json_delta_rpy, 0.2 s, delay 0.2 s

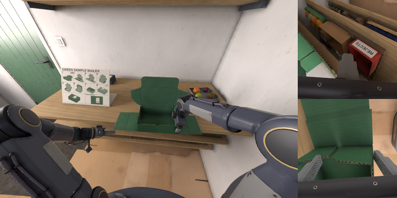R 486 -121 913, 29 0 -96, -96 3 -29, 105. L 428 299 820, 50 -68 -53, 20 69 -70, 0. Base. Camera 56 23 1416, 79 7 -61, 10 -100 1

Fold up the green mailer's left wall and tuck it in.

{"right": {"grip": 0.95}, "left": {"position": {"x": 1.0, "y": -1.2, "z": -0.2}, "rotation": {"roll": 0.1, "pitch": -0.3, "yaw": 0.1}}}
